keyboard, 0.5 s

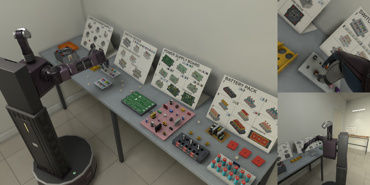R -355 1162 1766, -1 100 0, 74 1 68, 13, tips 12 21 104, 12 57 105, 6 37 62, -9 34 55, -18 33 50. Base. Camera 1210, -4 64 77, 100 6 0

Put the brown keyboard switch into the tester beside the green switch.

> a1 f20 w1
